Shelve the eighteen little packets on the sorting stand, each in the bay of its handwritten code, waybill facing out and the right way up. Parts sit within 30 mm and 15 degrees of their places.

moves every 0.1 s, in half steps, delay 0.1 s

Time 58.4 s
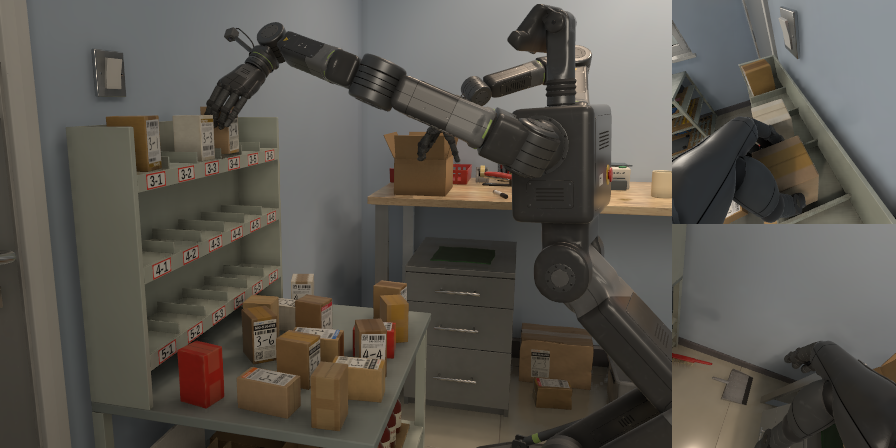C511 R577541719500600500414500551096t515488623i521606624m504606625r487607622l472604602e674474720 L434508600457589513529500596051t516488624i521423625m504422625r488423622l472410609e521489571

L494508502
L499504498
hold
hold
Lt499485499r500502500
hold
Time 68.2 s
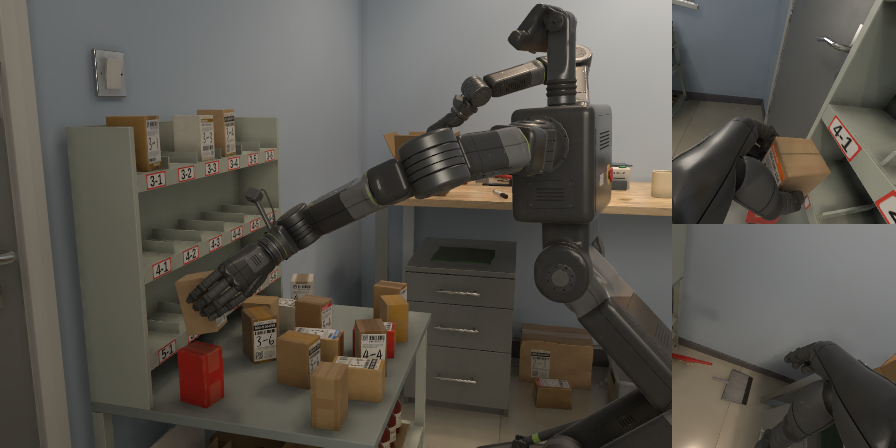C511 R577541719500600500414500551096t515488623i521606624m504606625r487607622l472604602e674474720 L439585520423563513518501598046t515485624i521424625m504424625r487424622l473410609e540524501

L494506502501498510500e506528498
L493504504501498510500e508532497
L494504506503500509500e508538497
L495504504503500509500e511542496
L497506503503500509500e512550498
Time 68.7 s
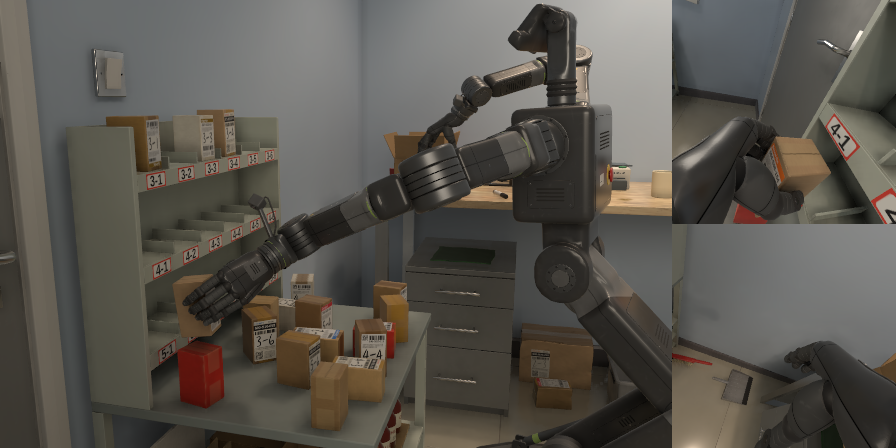C511 R577541719500600500414500551096t515488623i521606624m504606625r487607622l472604602e674474720 L436586521418556514517501598046t515485624i521424625m504424625r487424622l473410609e540531501

L497508499504500511500e515554499
L497512499504500511500e517556500
L498510494502498512500e517548500
L499506498e510534503
hold
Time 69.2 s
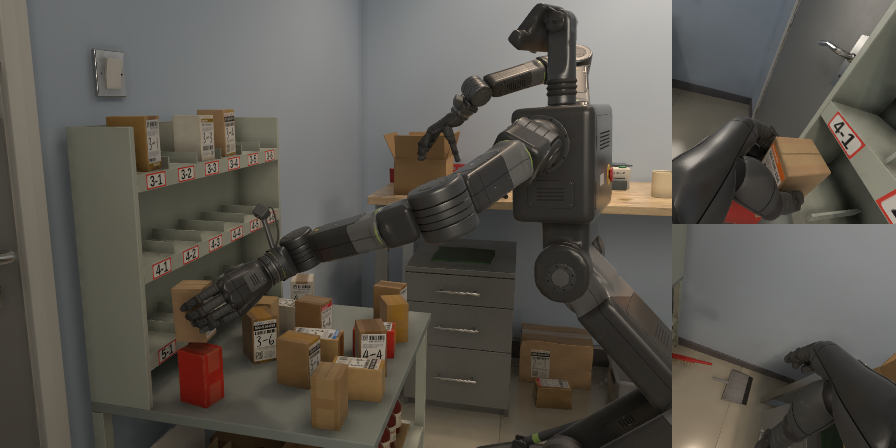C511 R577541719500600500414500551096t515488623i521606624m504606625r487607622l472604602e674474720 L435589520414549515517500599046t515485624i521424625m504424625r487424622l473410609e544543501

L501494502501500502500
hold
hold
L475498507e492532520
L450500513e484556539
